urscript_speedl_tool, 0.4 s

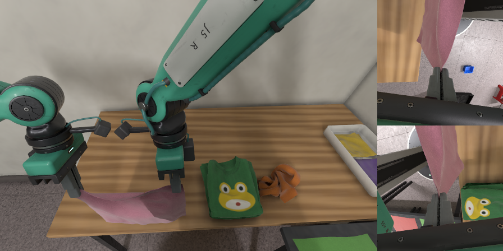R -27 384 183, 7 95 -31, -5 31 95, 2. L -248 384 172, 3 95 -31, 5 -31 -95, 2. Base. Head -3 46. Camera 1433, 0 72 69, 100 0 0

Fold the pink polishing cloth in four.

speedl(in_tool([0.000, 0.000, 0.000, 0.00, 0.00, 0.00]), a=5) # right
rq_move(251) # right
speedl(in_tool([0.000, 0.000, 0.000, 0.00, 0.00, 0.00]), a=5) # left
rq_move(249) # left
set_base([0.000, 0.000, 0.000])
set_head([0.00, 0.00])
